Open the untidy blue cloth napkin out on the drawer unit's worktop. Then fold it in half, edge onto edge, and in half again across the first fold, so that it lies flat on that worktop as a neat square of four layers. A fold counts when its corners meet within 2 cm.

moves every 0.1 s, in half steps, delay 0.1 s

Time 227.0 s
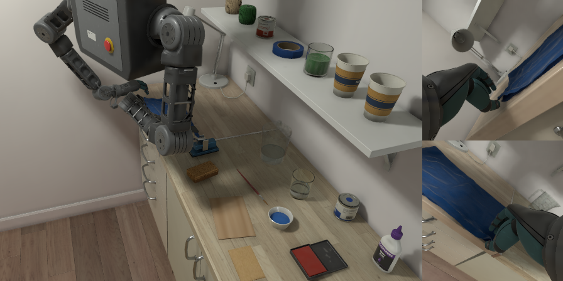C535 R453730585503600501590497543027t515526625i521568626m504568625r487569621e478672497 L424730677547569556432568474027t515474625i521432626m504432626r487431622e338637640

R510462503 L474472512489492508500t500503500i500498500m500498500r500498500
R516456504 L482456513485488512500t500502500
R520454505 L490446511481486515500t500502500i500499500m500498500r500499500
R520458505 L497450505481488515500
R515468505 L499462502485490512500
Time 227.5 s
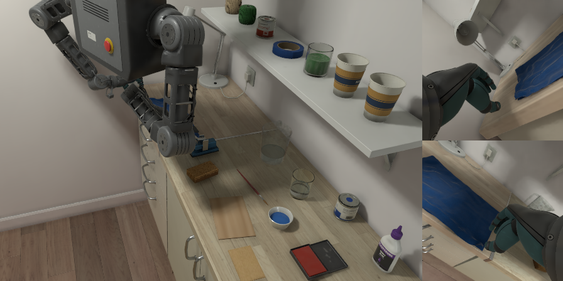C535 R456720585503600501590497543030t515525625i521570626m504570626r487570621e480672496 L418722680537578551429559462033t515477624i521429626m504429626r487429622e334623647

R508482502 L497480501492494507500
hold
L500500500
L500500500500500500500
R500500500 L500500500
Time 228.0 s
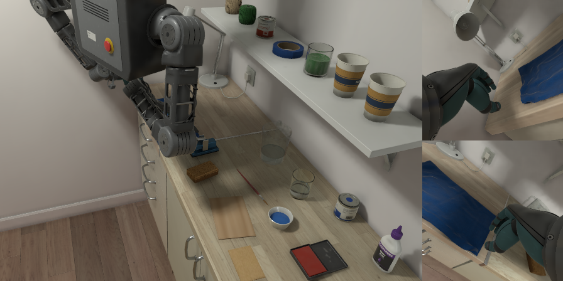C535 R458716586503600501590497543030t515525625i521570626m504570626r487570621e480672495 L417717680530583547428552455034t515478624i521429626m504428626r487428622e335615652

L502502501
R504502504500498500500 L513504497494498504500
R508506511499496502500t500499500m500501500r500501500 L522506496488494505500
R516514521499490502500 L538508495480490508500
R521520530499484502500t500498500i500501500r500501500e529502519 L548512493474486512500
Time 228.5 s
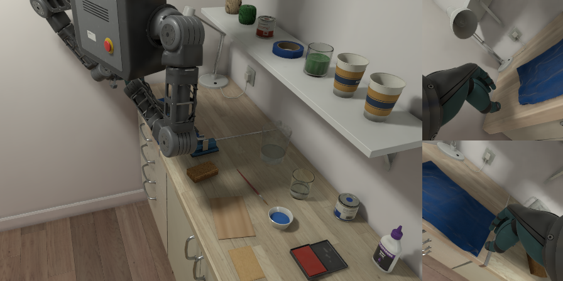C535 R459716587503600501590497544030t515525625i521570626m504570626r487570621e481672496 L419718680527586544427548451034t515478624i521429626m504428626r487428622e335616652

R528524539499480502500r500501500e536504522 L555512489471486512500
R533526546499478502500i500502500m500501500r500501500e537502525 L555512488470486512500
R532528547498478504500i500501500e535502524 L553514488469486513500
R530528542498480504500 L555512489470486514500
R522526531499484502500 L552514490470488514500
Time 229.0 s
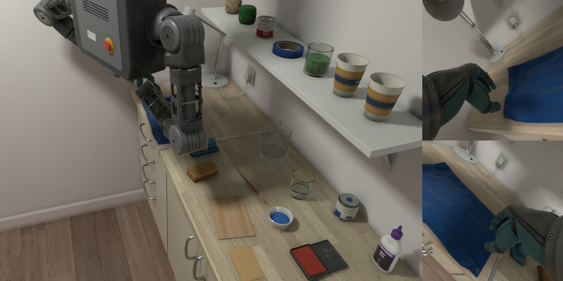C535 R465723597501600500581499559033t515523625i521571626m504571626r487572621e489673502 L432722676513596524431526433034t515478624i521429626m504428626r487428622e338624651

R515524519499488502500 L550516489471488512500
R508524511 L541520489474488512500
R506522505 L533522492480490508500
R501522503 L521526495488494505500
R499522502 L513528497495498502500
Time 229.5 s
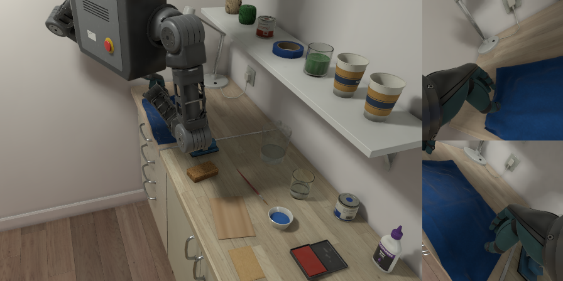C535 R469729602500600499575501566033t515523625i521571626m504571626r487572621e493673504 L443726673501600502437502422034t515478624i521429626m504428626r487428622e346635652

R500522500 L508528497
R498522499 L505530498
R498520499 L503528499
R500516500 L504522497
L503512499
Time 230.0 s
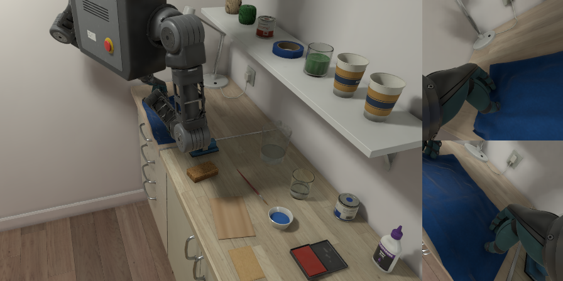C535 R469735602500600500576500566033t515523625i521571625m504571625r487572621e492673505 L445734672500600499438499422034t515478624i521429626m504428626r487428622e350642649

Li500499500
Li500498500
Rt502501499i500502500m500501500
L498506499i500497500
R505510503 L498506504t501500500
R511510510t502501500 L500506509
R514510516r500497500 L504506515m500498501
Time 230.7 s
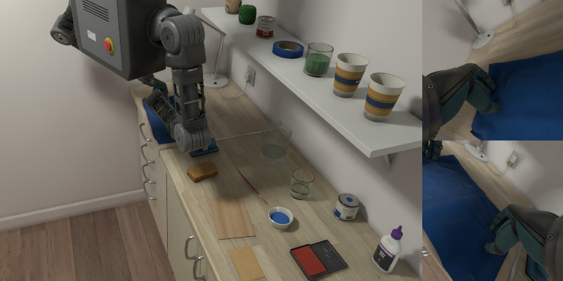C535 R469735603500600500575500566033t515522624i521570625m504570625r487572621e492673505 L446735673500600500438500422035t515479624i521429625m504429625r487428622e350643649

R518510518t501505500i501500500m500500501r500495500e511500519 L504506518
R520510519t501509499i500497500m500499500 L504506518t500499500
R521508520t501510499i500497500m500498500 L506506519i501498501m500497501
R520508519t500507499r500498500 L506506519
R520508519t500502500r500497500 L504506518t500498500
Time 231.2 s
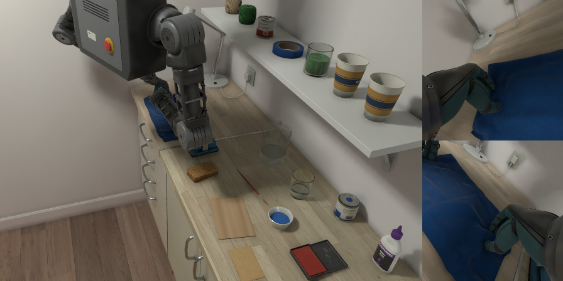C535 R473735608499600500575501566024t516528623i521566624m504568624r487567621e494673509 L448735677500600500438500422035t515479624i521429625m504429625r487428622e352643650

R518508518t500499501m500500501r500497500 L504506515i500497501m499497501
R515508514t500498501 L503506513
R510508507t500498501r500498500
Rm500500501
Ri500501501 L496506500
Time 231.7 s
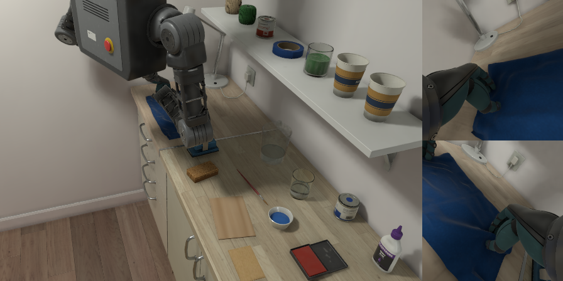C535 R477735613499600500575501566023t515528624i521565624m504566625r487563621e494673512 L449735681501600500438500422034t516477624i521429626m503428625r487428622e354643651

Rt501500500r500499500 Lt499501499
R502506496 Li499497500
R502496496r500499500 L496502498t499501500m500499501
R503482499 L496496498m501499501
R506464505 L498484499
R509454513500496500500 L500472500i500501500
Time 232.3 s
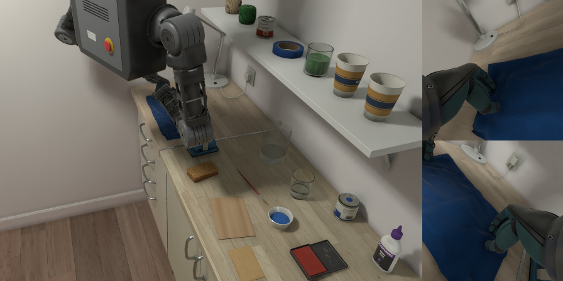C535 R477733612500600499575501566024t515527624i521566625m504566625r487561621e495673512 L449734680500600500438500422037t515478624i520426626m504427626r487428622e353643651

R516460521496484503500t500499500i500502500m500501500r500502500 L502466496i501502500m500501499
R523472530492472503500t500496500i500504500m500504500r500508500e544492524 L503468490r500499500
R530480538489464504500t500494500i500506500m500506500r500511500 L505472485498492499500
R532486543489464504500t500494500i500505500m500506500r500510500 L510474480499484497500t500501500i500499500r500498500
R534490544488464505500 L513478475498480495500i500499500
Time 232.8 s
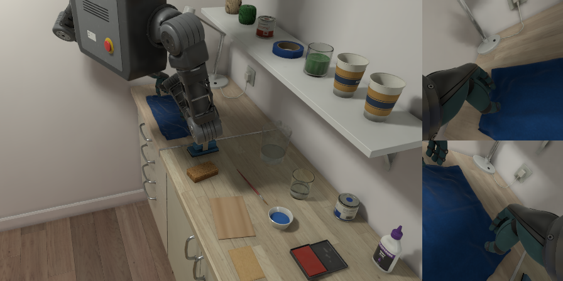C535 R483725619498600494560506580033t515523624i521571625m504571625r487570621e502672517 L450726678501600499440500420036t515478624i521428626m504428625r487427622e351640653

R534490544488464505500i500502500m500502500r500503500 L513484469498478495500t500502500m500499500e505518485
R534490544491464504500 L514488467498476495500
R534490544491464504500t500499500i500501500m500501500 L515488465498476495500i500499500m500498500r500499500
R534490544489464504500 L514490462497478496500
R533488546488464505500t500498500i500501500m500501500r500501500 L515490465497478496500t501501500i500498500r500498500
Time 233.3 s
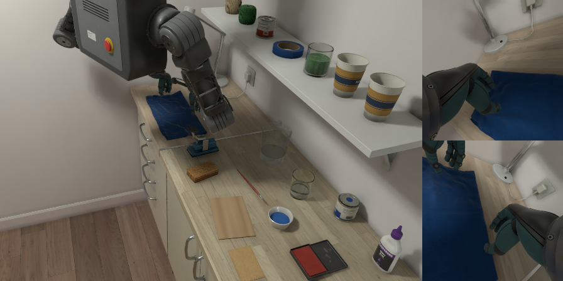C535 R491722630499599483531516594039t515520624i521574625m504574625r487574621e513667527 L453722670506600498458501409039t515480624i521426626m504426625r487426622e352645648

R533488546490464506500 L515488465498478495500i500499500m500499500
R532490543491464504500i500502500m500501500r500501500 L513488464498476495500t500502500i500499500m500499500
R532490543491466504500i500501500m500501500r500501500 L515490465497478496500
R532490543491466504500 L515492470497480496500
R528490539492470503500 L512492477497486496500
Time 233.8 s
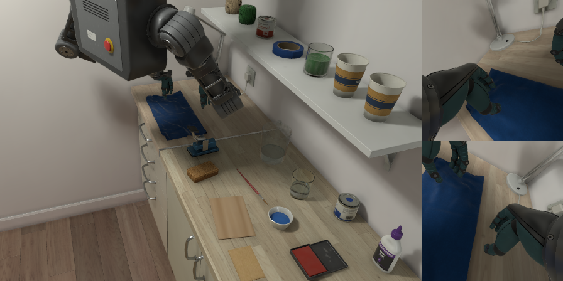C535 R500720641502597474500526597042t515518624i521575625m504575625r487576621e520660541 L457719661510599498477500403042t515482624i521425626m504425625r487424622e356654640

R520494528494478504500 L505496485499490497500
R509498513496488503500 L501498494
hold
R500500500
hold
L500500500 B500501501
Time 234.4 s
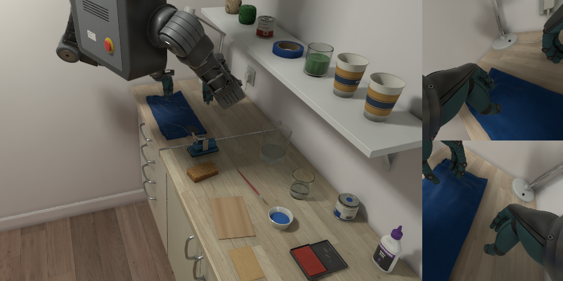C535 R504719646504596471486530594042t515518624i521575625m504575625r487576621e521655549 L459718658512599498483500401042t515482624i521425626m504425625r487424622e358657636

B504509511
B510523527
B516537543
B519542549
B519537545
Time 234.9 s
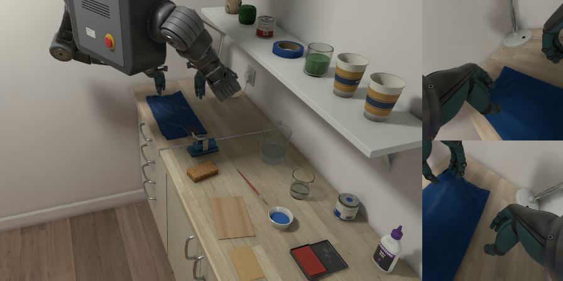C535 R491719662506596471478529593042t515518624i521575625m504575625r487576621e518655563 L445718671512599499492500400042t515482624i521425626m504425625r487424622e349657639

B513524530
hold
hold
hold
hold
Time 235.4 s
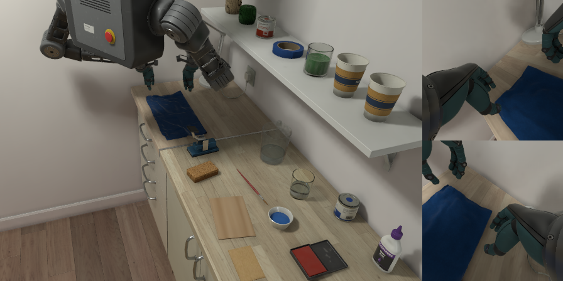C535 R481719675508595471471530591042t515518624i521575625m504575625r487576621e513655583 L434718680513599500499500400042t515482624i521425626m504425625r487424622e338657643

hold
R500500500
hold
hold
hold
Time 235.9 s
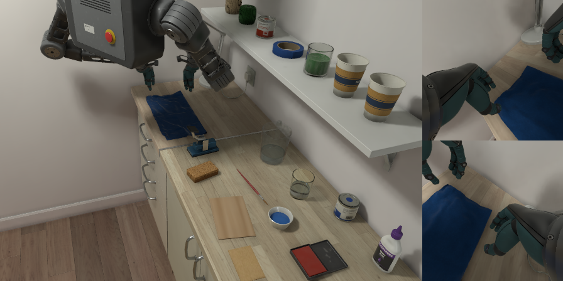C535 R481719675508596472471529591042t515518624i521575625m504575625r487576621e513655582 L434718680512599500499500400042t515482624i521425626m504425625r487424622e338657643

hold
R492504507504500502500 L500504500
R482510518509498504500 L502510501
R469516531516496508500 L502520501498498499500
R459522542521496511500 L503526504498496499500
R453524546525496513500 L504530504497496501500
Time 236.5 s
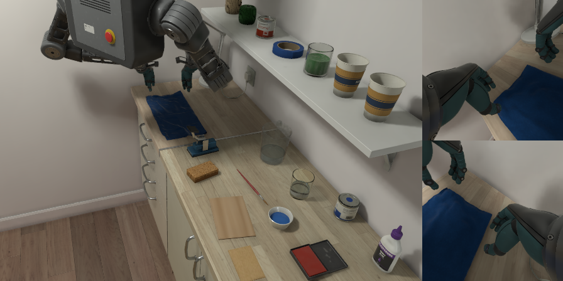C535 R477721679506597478469523592042t515518624i521575625m504576625r487576621e511656583 L435720680513599499499500400042t515482624i521425626m504425625r487424622e339657642

R453526544524496514500 L504530504
R464520536520498510500 L504524502500498500500
R476514526514498507500 L502514501500498500500
R487506512 L502506501
hold
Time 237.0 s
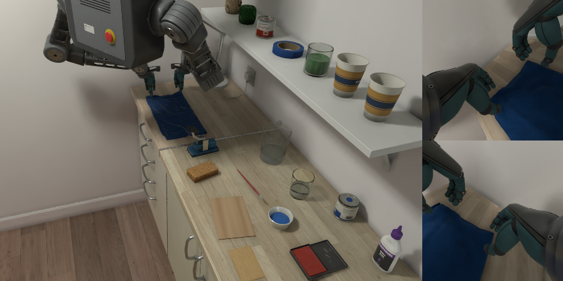C535 R467726690496600495465503594042t515518624i521575625m504576625r487576621e503657586 L435727681512599499502499400042t515482624i521425626m504425625r487424622e341660641

R500500500
hold
R500502500t500499501i500501500m500501500r500501500 L500500500t500501500i500499500m500499500r500499500
R500510500 L499508502
R499518502t500499500m500501500 L499518502i500498500m500498500r500499500
R497526501t500499500i500501500r500501500e496496509 L499524502t500501500m500499500
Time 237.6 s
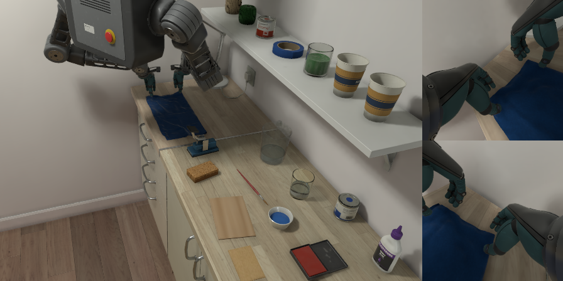C535 R466728690496600496465502594044t515517625i521576625m504576626r487577621e503657586 L435728682512599499502498400044t515483624i521424626m504424625r487423622e342660641

R499528502e499494511 L501526503
R501528503e499492511 L501526503
R499526502e497492510 L499524502
R500522500e497492510 L500522500
R501520498e498494508 L500520500
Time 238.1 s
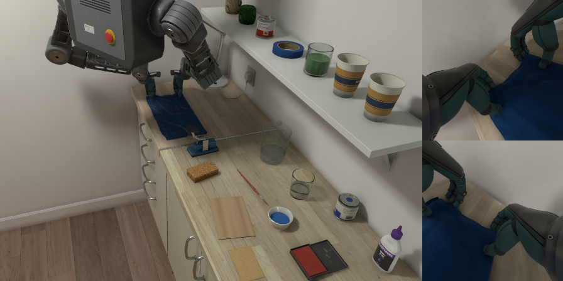C535 R466735691496600496465502594045t515517625i521577625m504577626r487577621e502656589 L435734682512599499502498400045t515483624i521423626m504423625r487423622e343661640

R503512499
L501514494m500497502r501498500
Rm500503501 Lm500496502
Rt500506500i500495500m500497501r500495500 Lt500495500i500506500m500502502r500504500
hold
Ri500495500m500496501r500495500 Li500506500m500502502
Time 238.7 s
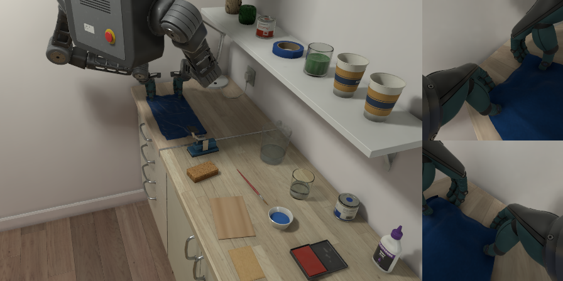C535 R466736691496600497465501594044t515517625i521576625m504575625r487577621e502655590 L435735683512599500502500400044t515483624i521424626m504426624r488424621e344661639

R504508493t500505500i500495500m500496500r500495500 Lt500495500i500506500m500503502r500505500
Rt500505500i500495500m500495500r500495500 Li500506500r500505500
Rt500505500i500495500r500495500 Lt500496500i500506500m500503501
Rt500506499i500495500m500496500r500495500 Lt500495500i500506500m500503501r500505500
Rt500506499i500495500m500496500r500496500 Lt500495500i500506500r500505500
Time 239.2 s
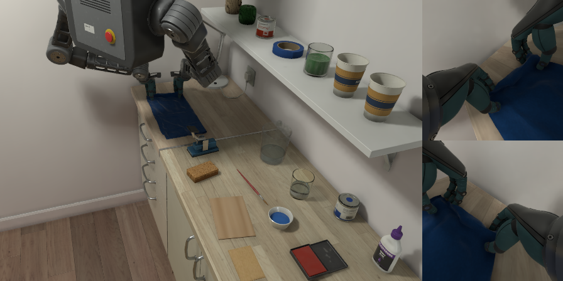C535 R466736691496600497465502594030t515523625i521567625m504569625r487568621e502655590 L436735684512599500502500400031t515478624i521434626m504429624r487432621e344661640

Rt500506500i500495500m500496501r500495500 Lt500495500i500507500m500503501r500505500
Ri500495500m500496501r500495500 Lt501495500i500507499m500503501r500505500
Rt500504500i500495500m500496500r500495500 Lt500494500i500507499r500505500
Rt500505500i500495500m500495500r500495500 Lt500494500i500506500m500503501r500505500
Rt500506500i500495500m500495500r500495500 Lt500494500i500505500m500497501r500505500
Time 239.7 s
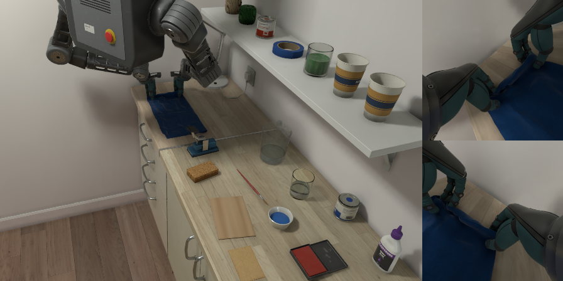C535 R466736691496600497465502594017t515529625i521560625m504563625r487561621e501655590 L436735683512599499502499400019t515472625i521444625m504433624r487440621e344661640

Ri500494500m500496500r500495500 Lt500494500i500505500r500505500
Rt499506500i500494500m500495500r500495500 Lt500494500i500506499r500505500
Rt500507499i500494499m500495500r500495500 Lt500498499m500498501r500503500
Rt500507499i500494499m500495500r500495500 Lt500494498i499504499m500501501r500501500
Rt500507499i500495499m500495500r500495500 Lt501489497i499505498m500503501
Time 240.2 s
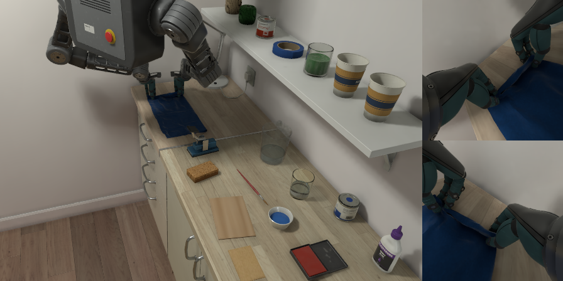C535 R466736691496600496465502594004t515535625i521552626m504555625r487553622e502655590 L436735683513599499502499400010t515467625i522451625m504432624r487447622e344661640

Rt500501500m500495500r500495500 Lt501487496i499506497
Rm500495500 Lm500502501
Rt500504499i500498499 Li499507497
Rt500509498i499496499m500499499
Rt501514496i499494498m500499498
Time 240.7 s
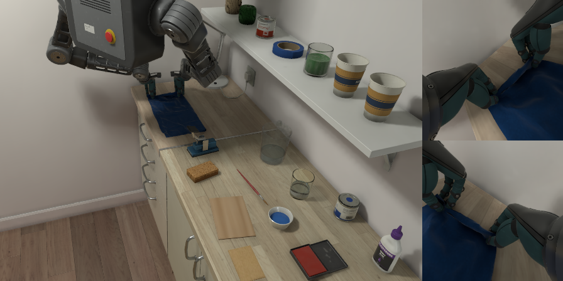C535 R466735691496600497465502594000t515535625i521549625m504550626r487547622e502655590 L436735683512599500502499400006t515463624i521449625m504435624r487447621e344661640

Rt501517495i499492497m500497498
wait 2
R502500492 L496502487
R503488490 L496492485
R503476490 L500480487
R505466494 L504468493
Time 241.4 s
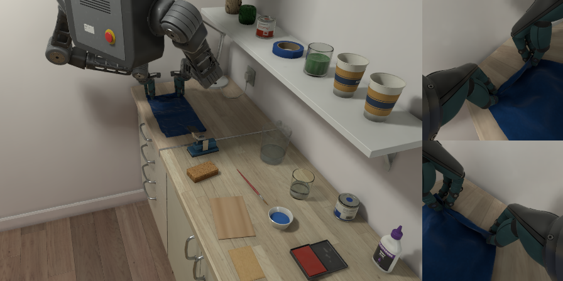C535 R466734690496600496465502594000t515537625i521550626m504550626r487547622e503655589 L435734681512599499502498400005t515462623i521449626m504436625r487447622e343661639

R503464495 L503464495t501492498e494492508
R502466492 L502466492t501496499i499505498m500499500e496494509
R502470492 L503470495t501497499m500498500e497496505
R505476494 L503476495e497498501
R502486496 L502486496e499498502
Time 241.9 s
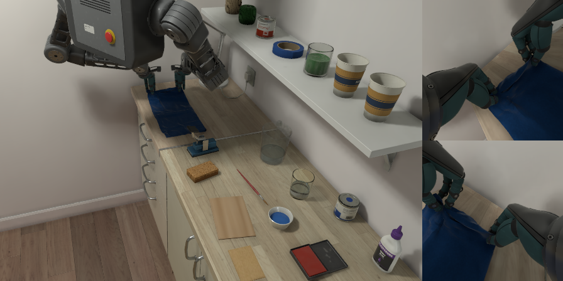C535 R467726688496600496465502594000t515537625i521550626m504550626r487547622e508656585 L436725680512599499502498400006t515463623i521449625m504435625r487447622e342660640

hold
hold
hold
R503490495 L502492492
R504480487 L505480485
R510470476 L511470474
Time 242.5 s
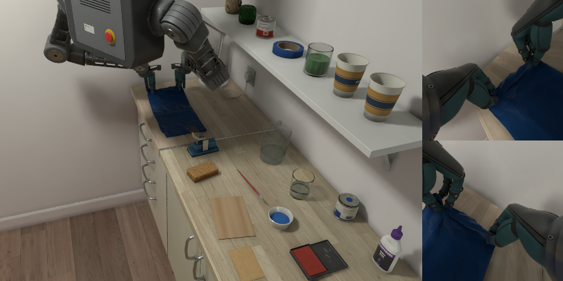C535 R467724687496600496465502594000t515537625i521550626m504550626r487547622e509656584 L436724679512599499502498400007t515463623i521449625m504434625r487447622e342660641

R513466469 L513464466
R518464460500502500500 L515464456
R520468452 L519468449
R522472442500504500500 L523472440500502500500
R528476436500506500500 L527476433500504500500e519516480
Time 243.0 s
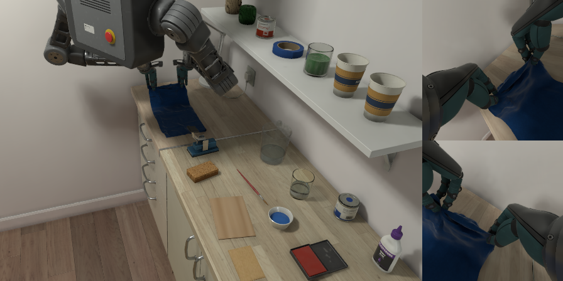C535 R471715679496600497466502594000t515537625i521550626m504550626r487547622e517657575 L440715669512599499502498400007t515463623i521449625m504434625r487447622e343662637

R528480431500506500500 L529478429500506500500e523516480
R530482432500504500500 L529482429e525518477
R530488432498504499500 L528486431500504500500
R529496434497504501500 L526494430499504502500
R526502435e531488439 L525502432499506502500
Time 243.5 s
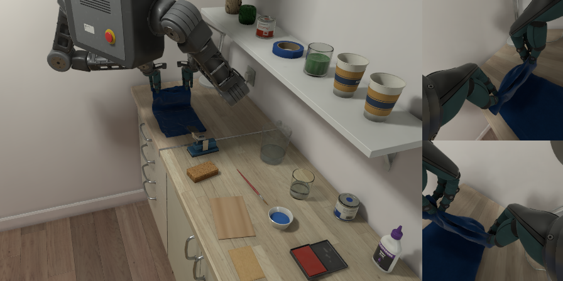C535 R478710661496600497470502596000t515537625i521550626m504550626r487547622e527658558 L447710651512599498498499400007t515463623i521449625m504434625r487447622e349666631

R527508437500502500500e530486441 L526508435500506500500
R526514439 L525514437
R523522440 L524520438498504499500
R523526445 L522524442498504499500
R522528451 L522526448500504500500
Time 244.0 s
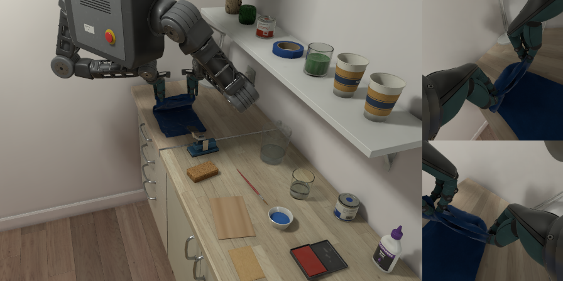C535 R485712645496600497472502596000t515537625i521550626m504550626r487547622e533655542 L453712634512599497494498400007t515463623i521449625m504434625r487447622e355670622

R518526460 L518526455
R514526467 L514526462500502500500
R513528473 L511528470e513502491
R513530475 L509528473
R511526479 L509526478
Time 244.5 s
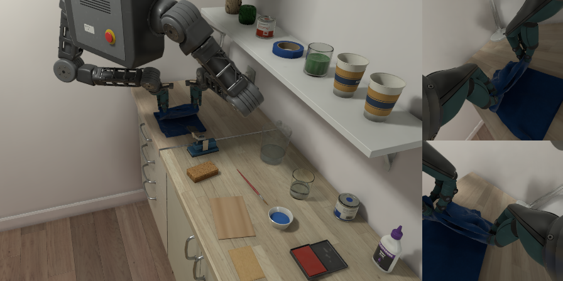C535 R489719635495600497472502596000t515537625i521550626m504550626r487547622e535652532 L458719623512599497492498400007t515463623i521449625m504434625r487447622e360671617

R506522483 L507522481
R504512491
L501504498
L500500500
hold
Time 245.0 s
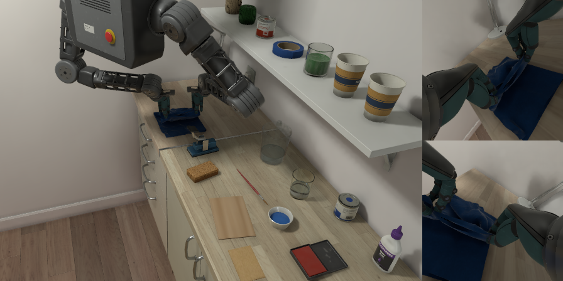C535 R490724631495600497472502596000t515537625i521550626m504550626r487547622e535651529 L459724619512599497492498400007t515463623i521449625m504434625r487447622e362672615

hold
hold
R503506495 L502506496
R506510487 L503510490
R508516479 L506516483
R509518478 L508518479
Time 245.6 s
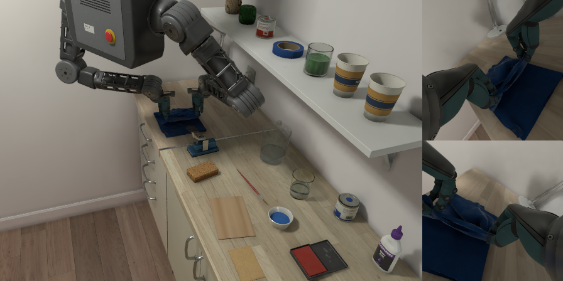C535 R491725629496600497472502596000t515537625i521550626m504550626r487547622e535651528 L460725618512599497492498400007t515463623i521449625m504434625r487447622e362672615

R509520478 L508520479
R511518479 L507518481
R509516482 L507516481
R506514483 L506514483
R505512485 L504512487
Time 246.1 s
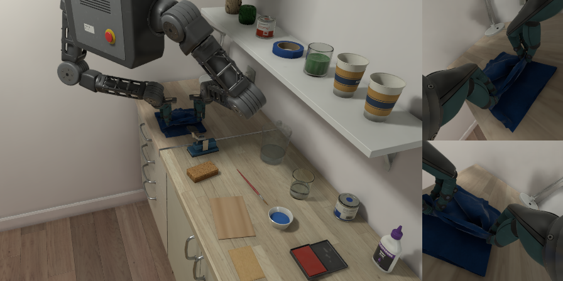C535 R493730624495600497472502596000t515537625i521550626m504550626r487547622e536649524 L462730613512599497492498400007t515463623i521449625m504434625r487447622e365672611

R507510486 L504510488
hold
R501502498 L501502498
hold
hold
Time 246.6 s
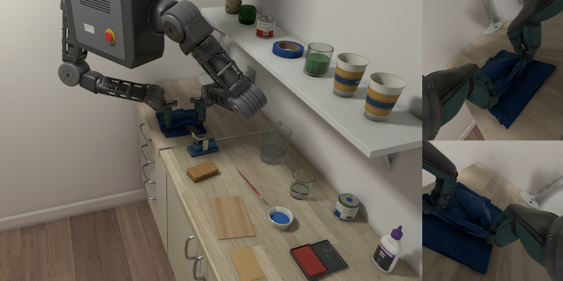C535 R494731622495600497472502596000t515537625i521550626m504550626r487547622e536649523 L462731611512599497492498400007t515463623i521449625m504434625r487447622e367672610

hold
R498500495 L495500497
R494500490 L489500495
R491502487 L484498492
R490500488 L486498493
R495500493
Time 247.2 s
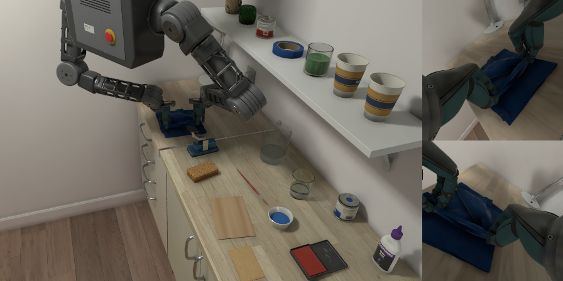C535 R493731619495600497472502596000t515537625i521550626m504550626r487547622e535649521 L460731610512599497492498400007t515463623i521449625m504434625r487447622e365672610

hold
hold
hold
R504502500 L502502501
R508502497 L504504500
R511502496 L507504499
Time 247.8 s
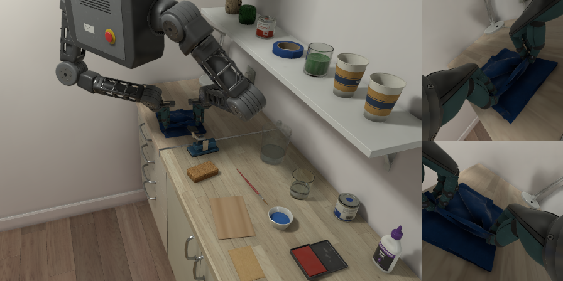C535 R493732619495600497472502596000t515537625i521550626m504550626r487547622e535649520 L460731610512599497492498400007t515463623i521449625m504434625r487447622e364672610

R511504496 L505504498t501496499m500501500
R506504496t500512496i499494498m500499499r500503500 Lt501494499i500506498
R504500497t500505498i500502499m500503499r500508500 L501502498i500507498
R502498496t500499499i500510501m500507500r500508500 L500500496t501494499
R502500496i500510501r500509500 L499500493i499507498
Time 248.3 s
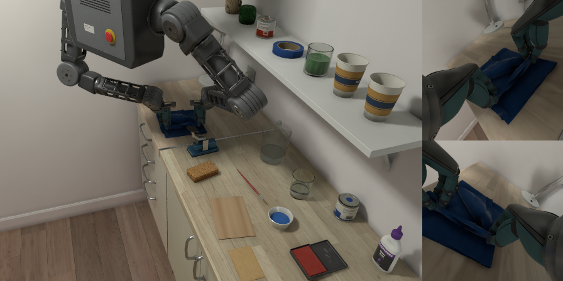C535 R494732618495600497472502596000t515537625i521551626m504552625r487551621e536648520 L461732610512599497492498400006t515462624i522449626m504435625r487447622e366672609

R500500496t499496499i500511498m500508500r500508500 L498500495t500497499i499503499m500501500r500498500
R500500496i500508499m500504500 L500500496t500502500i499493501m500502501r500493500
R501500494t500495500i500509499m500505500r500506500 L500500496t500505500i500487501m500502501r500491500
Rt500495500i500505500m500504500r500505500 L501500494t500507500i500487499r500491500
R501500494m500504500 L498500495t500507501i500487500m500499500r500494500
